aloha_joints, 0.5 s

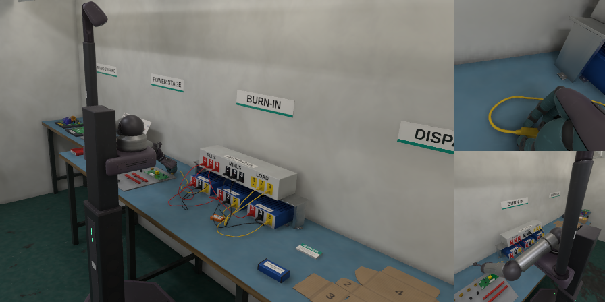R joints -80 105 -63 62 44 32 104, 553 394 17, 27 26 -93, 68 -73 -1, 3, tips 15 34 125, 15 60 126, 7 43 74, -10 40 66, -21 39 60. Torso joints 855. Base. Camera -727 -1516 887, 65 70 -29, 74 -67 5
[-1.402, 1.824, -1.097, 1.077, 0.770, 0.558, 1.813, 0.03, 0.015, 0.034, 0.125, 0.015, 0.060, 0.126, 0.007, 0.043, 0.074, -0.010, 0.040, 0.066, -0.021, 0.039, 0.060, 0.855, 0.000, 0.000, 0.000]

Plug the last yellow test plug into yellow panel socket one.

[-1.353, 1.613, -0.906, 1.395, 0.781, 0.253, 1.471, 0.00, 0.017, 0.048, 0.120, 0.018, 0.046, 0.121, 0.007, 0.043, 0.069, -0.010, 0.040, 0.061, -0.020, 0.039, 0.054, 0.855, 0.000, 0.000, 0.000]
